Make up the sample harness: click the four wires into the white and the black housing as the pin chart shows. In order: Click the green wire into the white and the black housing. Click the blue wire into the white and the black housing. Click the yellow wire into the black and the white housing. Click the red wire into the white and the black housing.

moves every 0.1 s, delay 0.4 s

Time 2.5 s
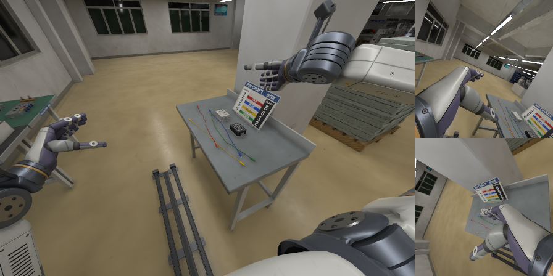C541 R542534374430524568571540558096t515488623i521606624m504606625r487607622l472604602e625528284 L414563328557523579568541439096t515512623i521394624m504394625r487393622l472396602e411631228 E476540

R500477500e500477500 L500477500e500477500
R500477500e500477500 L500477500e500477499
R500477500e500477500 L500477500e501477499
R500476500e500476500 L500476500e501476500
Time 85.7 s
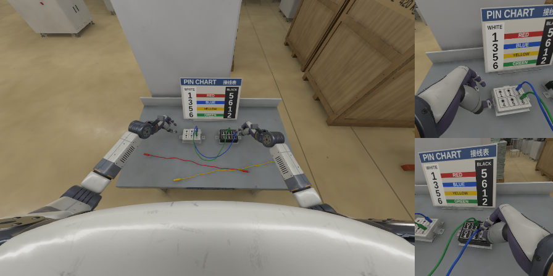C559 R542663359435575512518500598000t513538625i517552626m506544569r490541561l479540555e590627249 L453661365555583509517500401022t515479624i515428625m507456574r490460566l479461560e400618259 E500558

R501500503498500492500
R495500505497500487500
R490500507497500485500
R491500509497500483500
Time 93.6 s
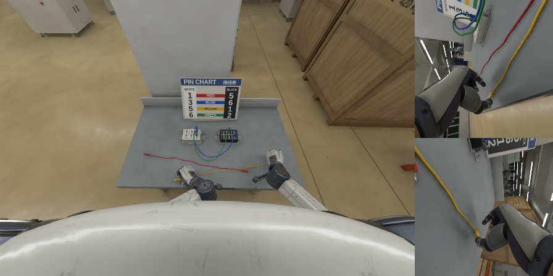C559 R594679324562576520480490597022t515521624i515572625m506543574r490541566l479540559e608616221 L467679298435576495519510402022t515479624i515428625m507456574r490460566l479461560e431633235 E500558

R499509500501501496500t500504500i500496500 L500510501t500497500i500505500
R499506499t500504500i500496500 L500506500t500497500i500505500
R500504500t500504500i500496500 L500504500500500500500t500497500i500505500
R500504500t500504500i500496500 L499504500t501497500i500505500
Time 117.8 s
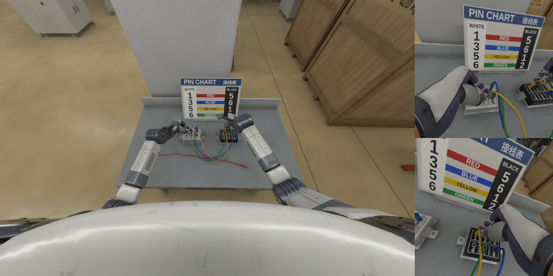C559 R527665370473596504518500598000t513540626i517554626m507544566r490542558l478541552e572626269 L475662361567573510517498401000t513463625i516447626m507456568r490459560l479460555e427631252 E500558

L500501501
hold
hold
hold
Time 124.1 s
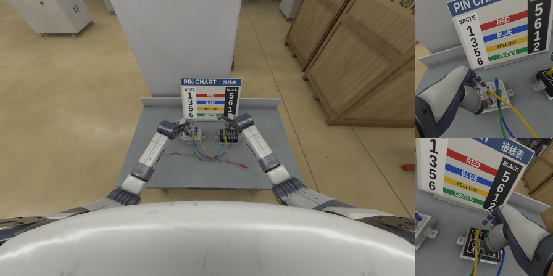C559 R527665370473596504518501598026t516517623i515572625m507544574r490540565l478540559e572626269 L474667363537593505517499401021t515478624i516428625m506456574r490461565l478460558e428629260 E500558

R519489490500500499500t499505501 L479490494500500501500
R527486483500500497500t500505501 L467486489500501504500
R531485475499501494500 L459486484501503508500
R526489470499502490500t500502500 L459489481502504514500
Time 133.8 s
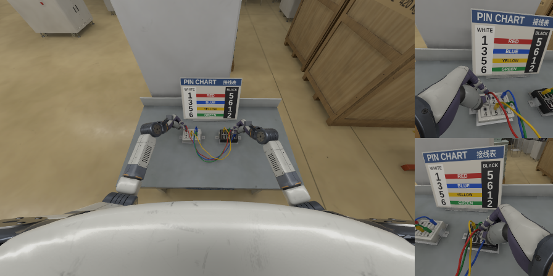C559 R535662361436576511518500598000t513539625i517553626m507544568r490541561l479540555e582629251 L467662369564576511517500401000t514466624i517451625m506456568r490458560l479460555e427629258 E500558

R493503499 L502504508
R494504499 L501505508
R500505500 L498505504
R503504500 L497503502
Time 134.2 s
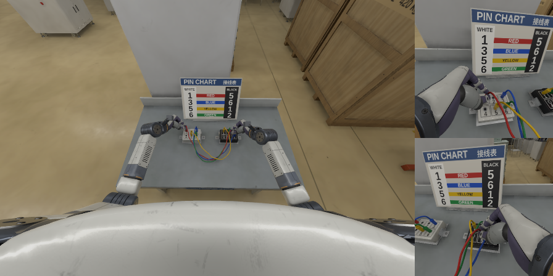C559 R535662361436576511518500598000t513539625i517553626m507544568r490541561l479540555e582629251 L467662369564576511517500401000t514466624i517451625m506456568r490458560l479460555e427629258 E500558

R504503500 L497503501
R503502501 L497503501
R503502501 L497503501
R503502501499500497500 L497503499500502504500
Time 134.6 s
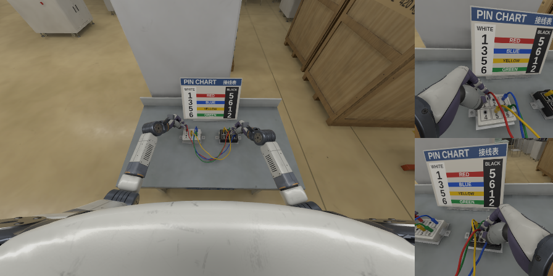C559 R533663360436576511518500598000t513539625i517553626m507544568r490541561l479540555e581630250 L467664371564576511517500401000t514466624i517451625m506456568r490458560l479460555e428629260 E500558

R502501500499500493500 L497502498499503507500
R497501502498500488500 L502502498499504511500
R491501504497500485500 L508502500498505513500i501506498
R492501508497500484500 L509503504498505515500t501494499i501507498
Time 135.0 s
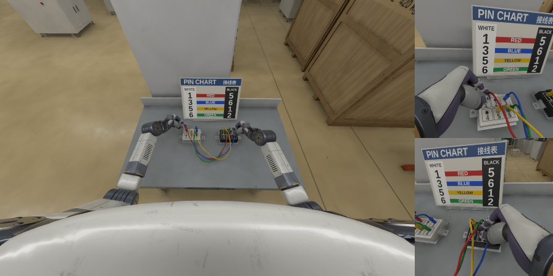C559 R535664361437576511518500598000t513538625i517552626m507544568r490541561l479540555e581629251 L466664372564576511517500401000t514466624i517451625m506456568r490458560l479460555e427629261 E500558

R497501510497500484500 L505503508498506515500t501493498i501508497m500500499l500499499
R502502506497501484500i500493498 L500504505498505515500m500500498r500500499
R502504500496501485500t502508498i500492498 L498505501498505515500
R500505497497500488500i501492497m500500499r500500499l500500499 L499507498498504512500r500500498l500500499
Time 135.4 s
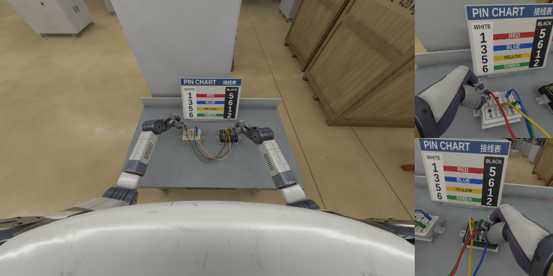C559 R534665361447584510518500598000t513538625i517552626m507544568r490541561l479540555e579630253 L466665371556583508513501401000t514467624i517451625m506456568r490458560l479460555e427628263 E500558

R499507498498500491500t503509497i502491497 L501507498499503508500
R499507500m500500498r500501498l500501498
Rt502511497i501491497 L502507499499501502500
hold
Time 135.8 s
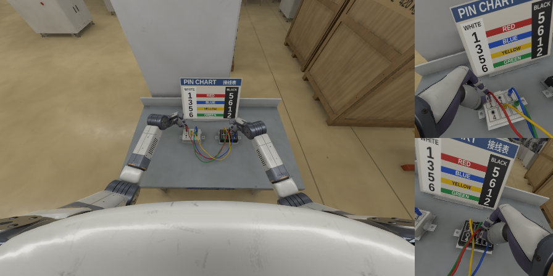C559 R535665363465593507518500598000t513539625i517552626m507544568r490541561l479540555e575629258 L466665373539592503506501400000t514466624i517451625m506456566r490458559l479459554e427626267 E500558

hold
hold
R499508500t502510498i501492498 L500509499t501494499i501507497
R500510500t503509498 L500510499i501506498r500500501
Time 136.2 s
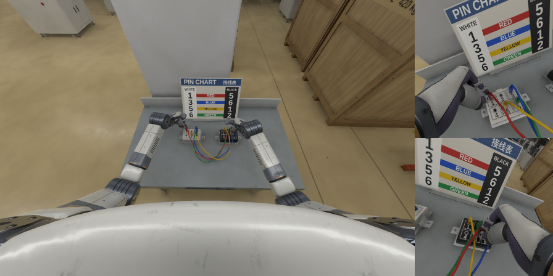C559 R535665363472596506519499598000t514538625i518551625m507544566r490542559l478541553e574630259 L466665373533594502503501400000t514466624i517451625m506456566r490458558l478459553e427626269 E500558

R500512499t503508498i501493498m500500501r500500501l501499501 L500512499t501495499m500500501l501500501
R500513499m500500502 L499513499t501496500i501506498m500500502r500500502
R500515499t503506498r500499502l500499502 L499515499l500500502
R500516500m500500502 L499516499m500500502r500500502
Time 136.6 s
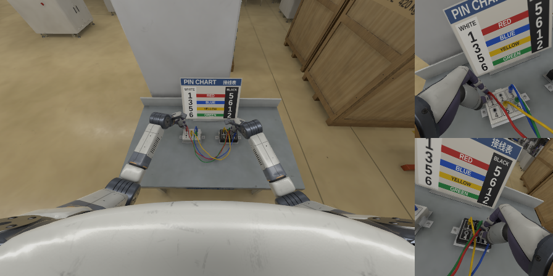C559 R535665363472596506519499598000t513539625i517552626m507544566r490542559l478541553e574630259 L467665373533594502503501400000t514466624i517451625m506456566r490458558l478459553e427626269 E500558

R500518500 L500517499t501496499i501505498
R500516500t502508498i501494498r500500501 L500515500t501497499r500501501l501501501
R499512500m500500501l501500501 L500517499m500500501
Rr500500501 L499518499
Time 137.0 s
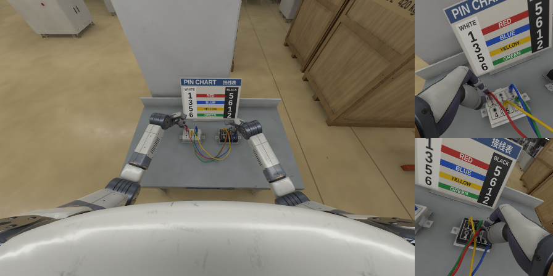C559 R535666364472596507519498598000t513539625i517552626m507544567r490542559l479540554e573630260 L466666373533594502503501400000t514466624i517451625m506456567r490458560l479459554e427626269 E500558

R499512500 Lr500500501
Rm500500501
hold
Ll500500501
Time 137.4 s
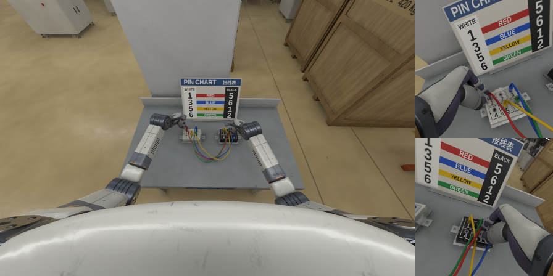C559 R535668364472596507519499598000t514538625i517553626m507544569r490541561l478540555e573630260 L466667374533594502503502400000t515467624i518453624m506456569r490459561l479460556e427626270 E500558

hold
R499511501t501510498i501490497m500500499 L499515498t501492499i501505498r500500499l500499500
R499509501t501511497m500500498r500500498l500500499 L499511498t501491499i501506498m500500498r500500498l500499498
R499506500i501489496m500500497l500501498 L499507498r500500497
R499503500m500500497r500501497 L499504499m500500497l500500498
R499500500l500501498 L499502499r499499498l500500498
R499498500 L499500499
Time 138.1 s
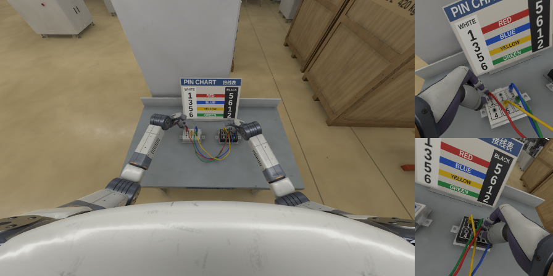C559 R535668364472596507519498598000t514538625i517553626m507544570r490541562l479540556e573630260 L466667374534594503503502400000t515468624i518453624m506456569r490459562l479460556e428626270 E500558

R499497501 L499500499t501493498
Rt502508498i502491497 Li501509497m500499499
Rt502507498m500500501r500500501l501500501
Ri501493498
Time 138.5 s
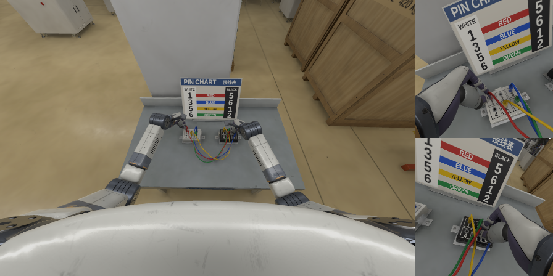C559 R535667362472596506519499598000t514539625i516553626m507544567r490542559l478541554e573630258 L466666372533594501503500400000t515466624i518451625m506456567r490459560l478460554e427626268 E500558

Rt503505499i501493498 L500501500t501494499i501508497
Lt501495499i500507498m500501501
Rt502500499i500500499m500500502r500499501l500499501 Lt501500500i499500500m500501503r500500502l501500502
Rt502489500i498512501m500500505r500500502l500500502 Lt501507500i498487501m500501505r500500503l500500503
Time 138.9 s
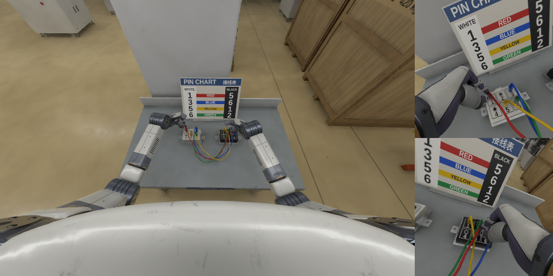C559 R535666362472596505519500598000t513542624i517550625m507544566r490542559l478541553e573630258 L466666372533594501503500400000t514466624i518451625m506455565r490458559l478460553e427626268 E500558

Rt502482500i498520500m500500506r500498506l501498503 Lt501512500i498478501m500500506r500500504l500501503
Rt502480500i498520500m500500505l500498503 Lt500512500i498478500m500500506r500500504
Rt501487500l500498503 Lt500508500i499487499m500500502r500500502l500500502
Rt500495500l500500502 Lt500503500m500500502r500500502l501500502
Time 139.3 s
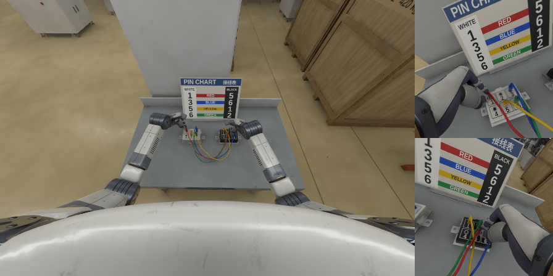C559 R535666362472596505518500598000t513541625i517551626m507544567r490542560l479541554e573630258 L466666372533595501503500400000t514466624i517451625m506456566r490458559l478460553e427626268 E500558

Rt500499500i500503500 Li500499500
Ri500501500l500501501 Ll501500502
Lr500501501
R501499500 L499499500l500500501
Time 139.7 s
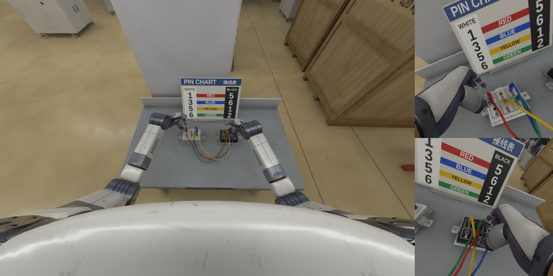C559 R535666362472596505518500598020t515522624i515570625m507544574r490540565l479538558e573630258 L466666372533595501503500400020t515478624i515429626m506456573r490458563l478460556e427626268 E500558

R503495499 L497496499l500501501
R506490499 L494493499r500501501
R509487499 L492491498
R510485499 L490490497
R513482499500501500500 L488488496500498500500
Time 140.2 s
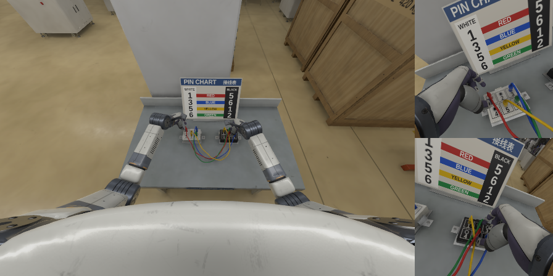C559 R535666362472596505518500598022t515521624i515572625m507544574r490540566l478539559e573630258 L466666372533595501503500400021t515478624i515428626m506456574r490459565l478460559e427626268 E500558

R517478497500503500500 L485485494500496500500
R524474493500506501500 L479481489500492500500
R531472489500508502500 L473478483500489500500
R536475484500510502500 L469480476500485499500
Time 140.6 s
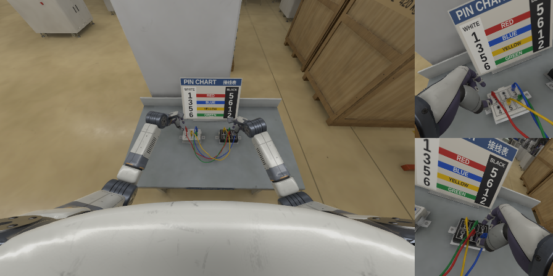C559 R538661362472596505519500598022t515521624i515572625m507544574r490540566l478539560e576629258 L463662371533595501503500400021t515478624i515428626m506456574r490460566l478461560e425626267 E500558

R539480480501512502500 L468483471500484499500
R540490476501513501500e517500472 L468489466500483499500
R541498473501514502500 L469493463500482500500
R538505472500514502500 L472498462500482500500
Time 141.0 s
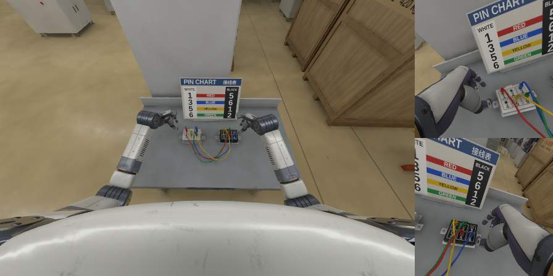C559 R548651359471595508526500596022t515521624i515572625m507544574r490540566l478539560e580628256 L455655366532594505514500401021t515478624i515428626m506456574r490460566l478461560e422626262 E500558

R534509473500513502500 L476501464500482500500
R527511477500511501500 L480503470500484500500
R521510483500509501500 L486504478500487500500
R512507491500506501500 L493503488
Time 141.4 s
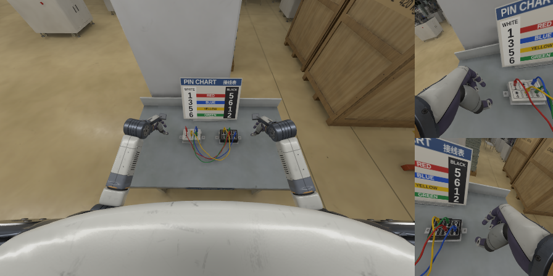C559 R563648350471595514543500590022t515521624i515572625m507544574r490540566l478539560e586628246 L443651354531594513537500407021t515478624i515428626m506456574r490460566l478461560e419629248 E500558

R505503497 L497502495499497500500
hold
hold
hold
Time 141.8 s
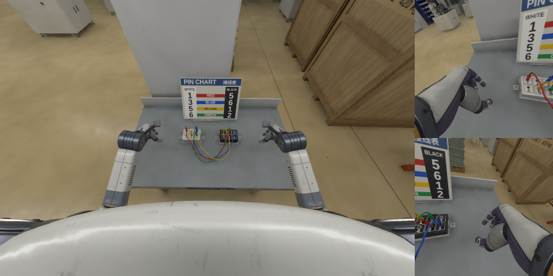C559 R573651342471594519555500584022t515521624i515572625m507544574r490540566l478539560e587629234 L436651343529594519554501416021t515478624i515428626m506456574r490460566l478461560e421631235 E500558

hold
hold
hold
hold
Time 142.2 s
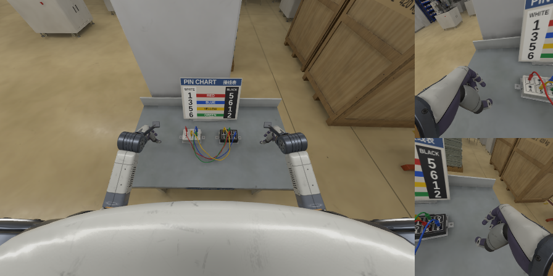C559 R573651342471594519556501583022t515521624i515572625m507544574r490540566l478539560e587629233 L435652342528594519555500417021t515478624i515428626m506456574r490460566l478461560e422631234 E500558

hold
hold
hold
hold
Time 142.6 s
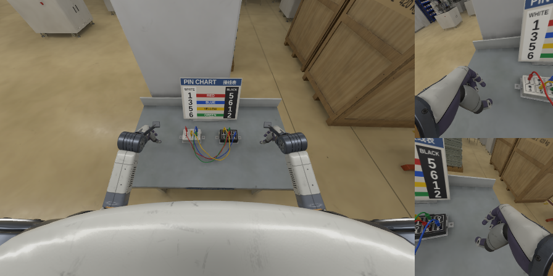C559 R573651342471594519556501583022t515521624i515572625m507544574r490540566l478539560e587629233 L435652342528594519555500417021t515478624i515428626m506456574r490460566l478461560e422631234 E500558

hold
hold
hold
hold
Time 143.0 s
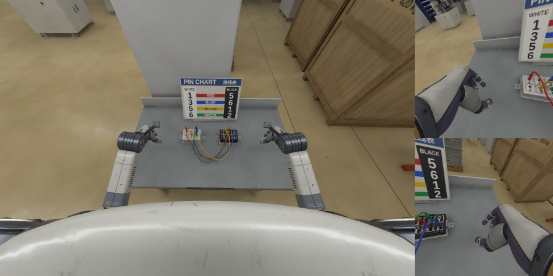C559 R573651342471594519556501583022t515521624i515572625m507544574r490540566l478539560e587629233 L435652342528594519555500417021t515478624i515428626m506456574r490460566l478461560e422631234 E500558

done
